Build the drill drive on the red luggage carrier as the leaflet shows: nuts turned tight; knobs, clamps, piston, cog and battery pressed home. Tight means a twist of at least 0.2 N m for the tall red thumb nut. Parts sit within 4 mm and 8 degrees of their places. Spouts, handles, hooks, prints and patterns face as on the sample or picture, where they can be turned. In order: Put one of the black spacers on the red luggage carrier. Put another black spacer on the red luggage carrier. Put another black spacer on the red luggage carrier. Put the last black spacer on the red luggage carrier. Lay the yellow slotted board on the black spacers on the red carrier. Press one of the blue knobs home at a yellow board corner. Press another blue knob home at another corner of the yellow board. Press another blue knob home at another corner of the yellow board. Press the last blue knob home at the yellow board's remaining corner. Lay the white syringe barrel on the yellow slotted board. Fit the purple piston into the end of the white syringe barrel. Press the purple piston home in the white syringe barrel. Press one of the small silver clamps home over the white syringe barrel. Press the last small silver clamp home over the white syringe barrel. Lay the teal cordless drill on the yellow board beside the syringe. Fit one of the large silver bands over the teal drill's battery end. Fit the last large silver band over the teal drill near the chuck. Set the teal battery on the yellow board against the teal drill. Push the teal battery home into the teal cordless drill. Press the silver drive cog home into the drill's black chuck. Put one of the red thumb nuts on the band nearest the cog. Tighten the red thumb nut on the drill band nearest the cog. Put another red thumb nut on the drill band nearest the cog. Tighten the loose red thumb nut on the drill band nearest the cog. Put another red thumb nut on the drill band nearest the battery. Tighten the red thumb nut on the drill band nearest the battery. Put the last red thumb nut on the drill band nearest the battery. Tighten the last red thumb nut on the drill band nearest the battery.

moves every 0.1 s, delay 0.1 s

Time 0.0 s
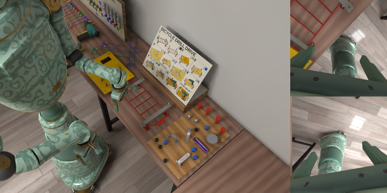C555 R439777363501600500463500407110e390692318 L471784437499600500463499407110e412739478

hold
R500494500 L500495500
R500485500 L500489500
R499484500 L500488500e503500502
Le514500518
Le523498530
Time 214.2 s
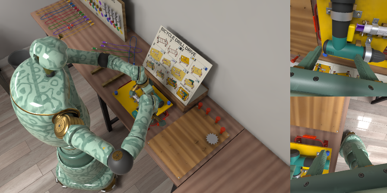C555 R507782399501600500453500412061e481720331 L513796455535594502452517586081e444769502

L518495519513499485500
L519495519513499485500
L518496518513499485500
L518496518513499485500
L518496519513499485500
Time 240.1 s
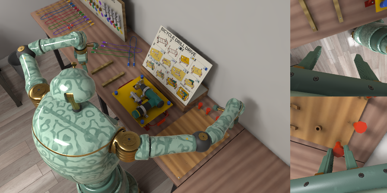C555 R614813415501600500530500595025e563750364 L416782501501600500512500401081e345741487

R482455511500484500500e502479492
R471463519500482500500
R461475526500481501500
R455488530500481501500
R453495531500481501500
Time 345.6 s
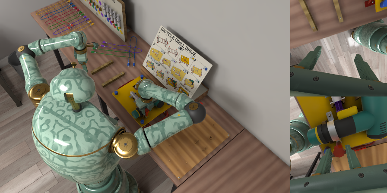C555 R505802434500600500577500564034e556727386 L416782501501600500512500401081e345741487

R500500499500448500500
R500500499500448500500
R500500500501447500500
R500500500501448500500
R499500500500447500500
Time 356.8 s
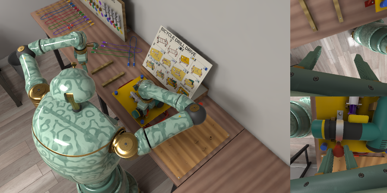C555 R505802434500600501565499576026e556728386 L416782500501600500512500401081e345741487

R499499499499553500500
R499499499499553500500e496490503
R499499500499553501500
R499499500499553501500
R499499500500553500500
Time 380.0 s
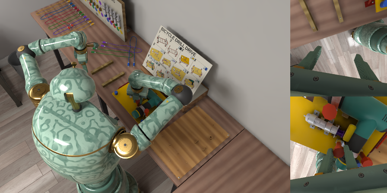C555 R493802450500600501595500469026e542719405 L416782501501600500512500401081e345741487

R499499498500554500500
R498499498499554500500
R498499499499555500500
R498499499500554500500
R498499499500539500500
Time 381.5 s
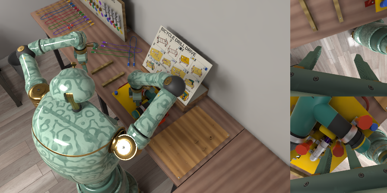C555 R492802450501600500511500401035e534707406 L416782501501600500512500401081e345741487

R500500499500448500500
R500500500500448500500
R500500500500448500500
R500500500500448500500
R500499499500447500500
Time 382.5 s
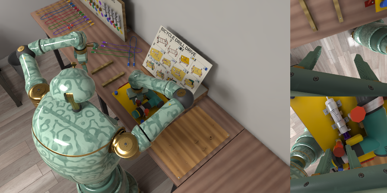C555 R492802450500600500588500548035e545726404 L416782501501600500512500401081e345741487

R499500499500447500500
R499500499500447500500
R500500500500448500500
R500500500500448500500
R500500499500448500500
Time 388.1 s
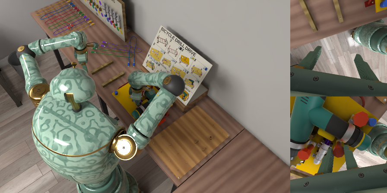C555 R493802450501600500488500401026e533705406 L416782501501600500512500401081e345741487

R499499499500499500500
R500500500500485500500
R500500500500465500500
R500500500500452500500
R500500499500448500500
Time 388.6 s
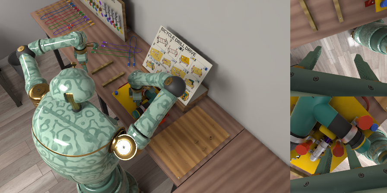C555 R492802450501600500512500401035e535707406 L416782501501600500512500401081e345741487

R500500499500447500500
R500500500500447500500
R500500500500447500500
R500500500500448500500
R500500499500448500500
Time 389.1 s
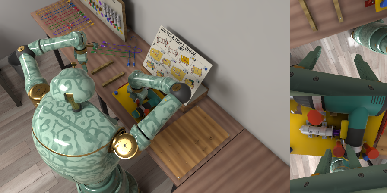C555 R492802450500600500589500455035e541718405 L416782501501600500512500401081e345741487

R500499499500448500500
R500499499500447500500
R499500500500448500500
R499500500500448500500
R500500500500448500500
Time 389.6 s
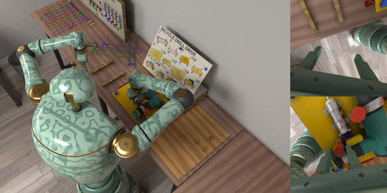C555 R492802450500600500592500540035e545727404 L416782501501600500512500401081e345741487

R500500499500447500500
R500500499500447500500
R500500500500447500500
R500500500500448500500
R500500499500448500500
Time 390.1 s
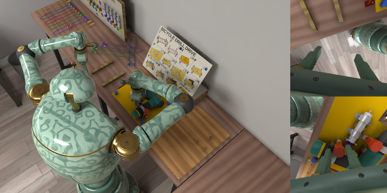C555 R492802450500600500508500600035e547736403 L416782501501600500512500401081e345741487

R500500499500447500500
R500500500501447500500
R500500500501448500500
R500499499500448500500
R499499499500447500500e498519500
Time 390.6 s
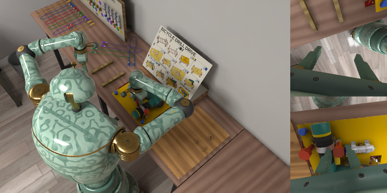C555 R493802450500600500422500562035e548744403 L416782501501600500512500401081e345741487

R499500500500448500500
R500500500500448500500
R500500500500448500500
R500500499500448500500
R500500499500462500500
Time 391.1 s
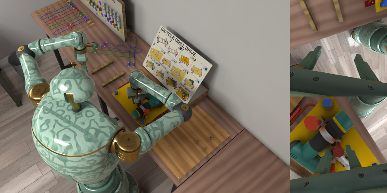C555 R492802450500600500405500469035e547753402 L416782501501600500512500401081e345741487

R500500499500483500500
hold
R499499500500500500482
hold
hold
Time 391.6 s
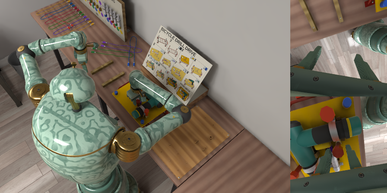C555 R493802450501600500421501438027e546756402 L416782501501600500512500401081e345741487

hold
hold
R499499499500514500500
R499499499500535500500
R499499499500548500500
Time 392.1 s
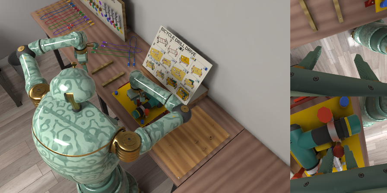C555 R493802450501600500413501451026e547755402 L416782501501600500512500401081e345741487

R499499499500552500500e502487501
R499499499500553500500
R499499499500554500500
R499499499500553500500
R499499499500553500500
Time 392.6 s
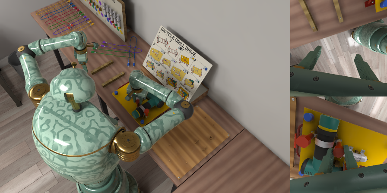C555 R493802450500600500410500544026e548747403 L416782501501600500512500401081e345741487

R499499499500552500500
R499499499500553500500
R499499499500544499500
R499499499500529499500
R499499499500520500500
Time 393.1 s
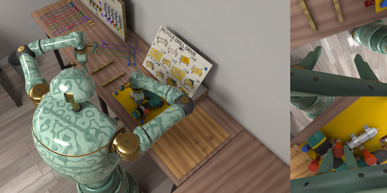C555 R493802450500600500477500597026e548738403 L416782501501600500512500401081e345741487

R499499499500517500500
R499499499500517500500
R499499499500517500500
R499499499500526500500
R499499499500540500500
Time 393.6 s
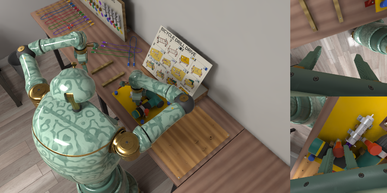C555 R493802450500600500511500599026e547735403 L416782501501600500512500401081e345741487

R499499499500550500500
R499499499500553500500e497487501
R499499499500552500500
R499499499500552500500
R499499499500552500500
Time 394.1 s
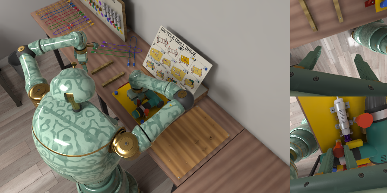C555 R493802450500600500586500550026e546728404 L416782501501600500512500401081e345741487

R499499499500553500500
R499499499500553500500
R499499499500552500500
R499499499500553500500
R499499499500553500500
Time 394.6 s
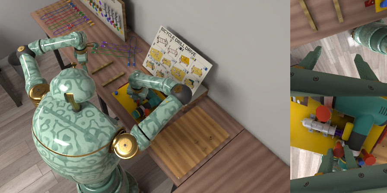C555 R493802450500600500594500465026e542719405 L416782501501600500512500401081e345741487

R499499499500553500500
R499499499500552500500
R499499499500552500500
R499499499500552500500
R499499499500539500500
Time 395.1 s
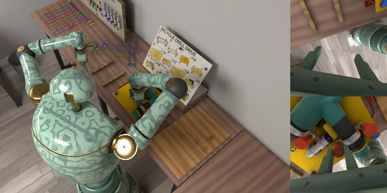C555 R493802450500600500523500403026e536709406 L416782501501600500512500401081e345741487

R499499499500518500500
hold
hold
R499499499500499500510
R499499499500499500508
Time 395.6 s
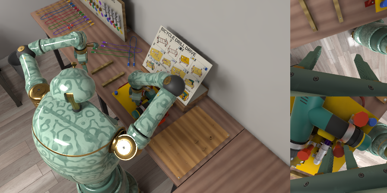C555 R493802450500600500487500401026e533705406 L416782501501600500512500401081e345741487

hold
hold
R500500500500495500500
R500500500500476500500
R500499500500457500500
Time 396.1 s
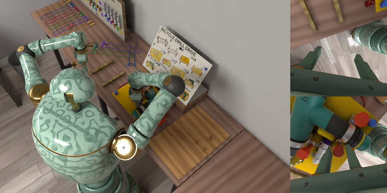C555 R492802450501600500495500400034e533706406 L416782501501600500512500401081e345741487

R500500499500449500500
R500500499500447500500
R500500499500447500500
R500500500500447500500
R500500500500448500500
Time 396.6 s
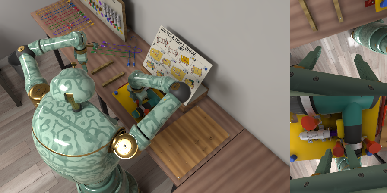C555 R492802449500600500579500438034e540715405 L416782501501600500512500401081e345741487

R500500499500448500500
R500500499500448500500
R500500500500447500500
R500499500500448500500
R499500499500448500500
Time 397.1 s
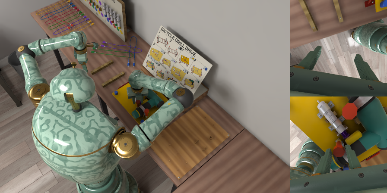C555 R493802450500600500595500530034e544725404 L416782501501600500512500401081e345741487

R500500499500447499500
R500500500500447499500
R500500500500447500500
R500500499500447500500
R500499499500448500500
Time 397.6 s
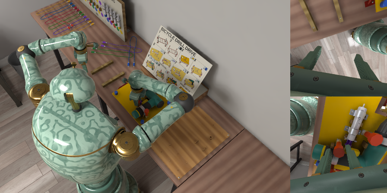C555 R492802450501600500527500596034e547733404 L416782501501600500512500401081e345741487

R499499500500448500500
R499500500500447500500
R500500499500447500500
R500500499500448500500
R500500500500448500500
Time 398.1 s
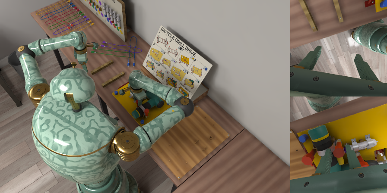C555 R492802450501600500435500576034e548741403 L416782501501600500512500401081e345741487

R500500500500448500500e499520499
R500500499500447500500
R500500499500448500500
R500500500500448500500
R499500500500448500500
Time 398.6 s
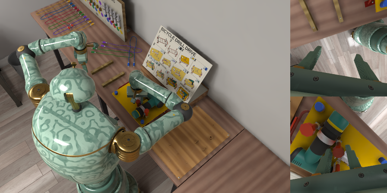C555 R492802450501600500400501498034e547751402 L416782501501600500512500401081e345741487

R500500499500452500500
R500499499500471500500
hold
hold
R500500500500500500483
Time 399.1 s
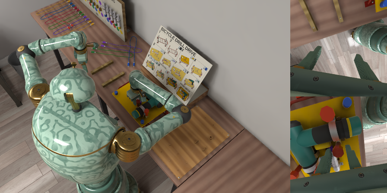C555 R492802450501600500421501438034e547756402 L416782500501600500512500401081e345741487

hold
hold
hold
R499500499500505500500
R499500499500524500500
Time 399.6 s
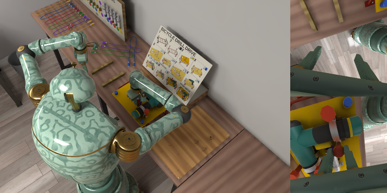C555 R493802450501600500421501439026e547756402 L416782501501600500512500401081e345741487

R499500499500543500500
R499500499500552500500e502487501
R499500499500554500500
R499500499500553500500
R499500499500554500500
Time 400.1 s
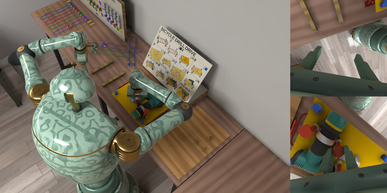C555 R493802450501600500401501515026e547750402 L416782501501600500512500401081e345741487

R499500499500553500500
R499500499500553500500
R499500499500553500500
R499500499500552500500
R499500499500553500500
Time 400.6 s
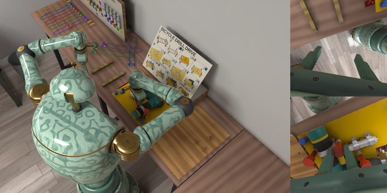C555 R493802450500600500450500586026e548741403 L416782501501600500512500401081e345741487

R499500499500554500500
R499500499500553500500
R499500499500552499500
R499500499500553499500e496485502
R499500499500552500500
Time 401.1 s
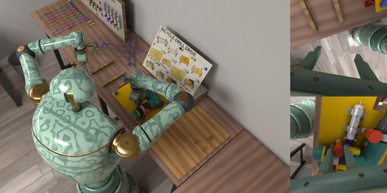C555 R493802450500600500544500590026e546732404 L416782501501600500512500401081e345741487

R499500499500553500500
R499500499500553500500
R499500499500553500500
R499500499500552500500
R499500499500552500500
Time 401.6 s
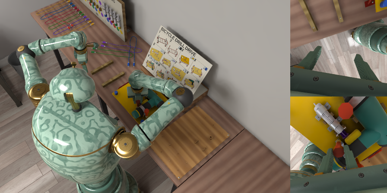C555 R493802450500600500600500504026e544724404 L416782501501600500512500401081e345741487

R499499499500553500500
R499499499500552500500
R499499499500552500500
R499499499500553500500
R499499499500552500500
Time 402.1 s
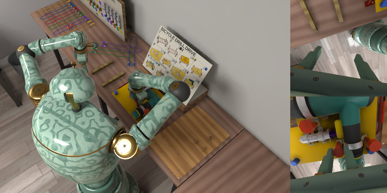C555 R493802450500600501566500425026e539714405 L416782501501600500512500401081e345741487

R499499499499552500500
R499499499500548500500
R499499499500530500500
hold
hold
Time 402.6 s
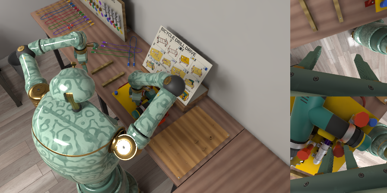C555 R493802450500600501488501401026e533705406 L416782501501600500512500401081e345741487

R499499499500499500510
R499499499500499500509
hold
R500500500500486500500
R500500500500465500500
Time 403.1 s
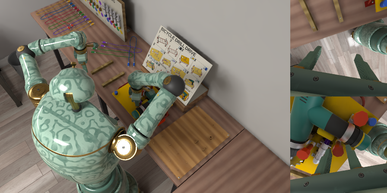C555 R492802450500600501491501400035e533705406 L416782500501600500512500401081e345741487

R500500499500452500500
R500500499500448500500
R500500500500447500500
R500500500500448500500
R500499500500448500500
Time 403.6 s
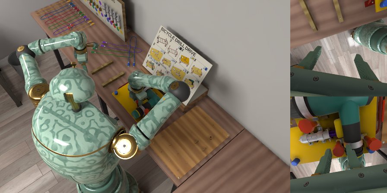C555 R492802450500600500572500431035e539714405 L416782500501600500512500401081e345741487

R500499499500447500500
R500500499500448500500
R499500500500448500500
R500500500500448500500
R500500500500448500500
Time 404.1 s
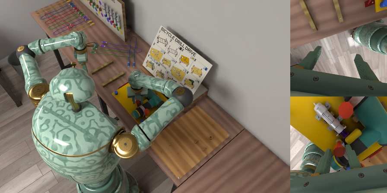C555 R492802450500600500598500521035e544723404 L416782501501600500512500401081e345741487

R500500499500447500500
R500500499500448500500
R500500500501448500500
R499500500501447500500
R499500499500448500500
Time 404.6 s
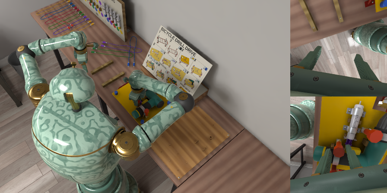C555 R492802450500600500536500593035e547732403 L416782501501600500512500401081e345741487

R500500499500448500500
R500500500500448500500e502519499
R500499500500448500500
R500499499500447500500
R500500499500448500500
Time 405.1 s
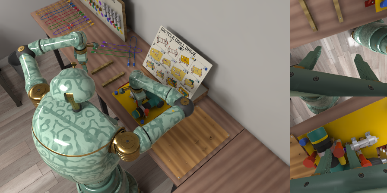C555 R492802450500600500443500582035e548742403 L416782501501600500512500401081e345741487

R500500499500448500500
R500500500500447500500
R500500500500461500500
R500500500500482500500
hold
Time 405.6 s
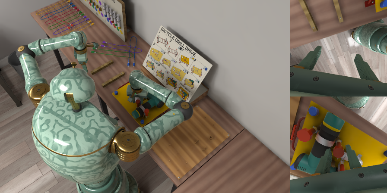C555 R493802450500600500401500513035e547749402 L416782501501600500512500401081e345741487

R499499499501500500482
hold
R500500500
hold
hold
R499500500500514500500
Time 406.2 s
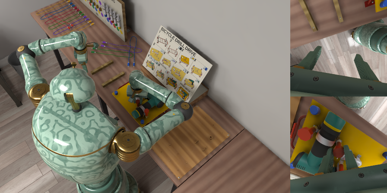C555 R493802450500600500401500512026e548749402 L416782500501600500512500401081e345741487

R499500499500535500500
R499500499500548500500
R500500499500552500500
R500500499500553500500e500487501
R500500499500553500500
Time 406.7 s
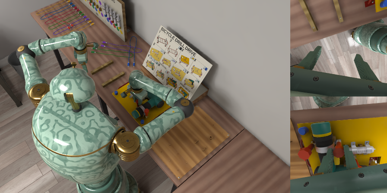C555 R492802450500600500434500575026e548743403 L416782501501600500512500401081e345741487

R500500499500552500500
R500500499500552500500
R500500499500553500500
R500500499500552500500
R500500499500553500500
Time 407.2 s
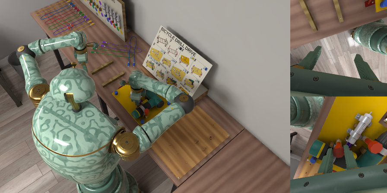C555 R492802450500600500515500599026e547735403 L416782501501600500512500401081e345741487

R500500498500553500500
R500500498500552500500
R500500498499552500500
R500500498499553500500
R500500498499553500500
